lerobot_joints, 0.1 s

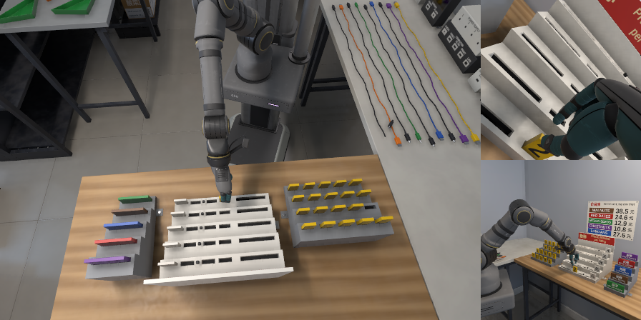R joints 31 37 39 101 -27 9 0, 590 65 898, 10 5 -99, 93 35 11, 9, tips 13 24 104, 13 54 105, 5 37 62. Torso joints 524. Base. Camera 822 185 1625, -43 -14 -89, -29 96 -1
{"j1.pos": 30.7, "j2.pos": 37.0, "j3.pos": 39.4, "j4.pos": 100.9, "j5.pos": -27.5, "j6.pos": 9.2, "j7.pos": -0.4, "grip.pos": 11, "thumb_x.pos": 12.6, "thumb_y.pos": 24.0, "thumb_z.pos": 104.5, "index_x.pos": 12.9, "index_y.pos": 54.3, "index_z.pos": 105.0, "middle_x.pos": 5.4, "middle_y.pos": 36.6, "middle_z.pos": 61.9, "t1.pos": 523.7, "forward.pos": 0.0, "left.pos": 0.0, "turn_left.pos": 0.0}

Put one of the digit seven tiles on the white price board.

{"j1.pos": 17.5, "j2.pos": 30.0, "j3.pos": 31.8, "j4.pos": 103.0, "j5.pos": -25.9, "j6.pos": 9.3, "j7.pos": 8.7, "grip.pos": 11, "thumb_x.pos": 12.4, "thumb_y.pos": 23.6, "thumb_z.pos": 104.5, "index_x.pos": 12.7, "index_y.pos": 54.7, "index_z.pos": 104.9, "middle_x.pos": 5.4, "middle_y.pos": 36.9, "middle_z.pos": 61.2, "t1.pos": 523.6, "forward.pos": 0.0, "left.pos": 0.2, "turn_left.pos": 0.0}
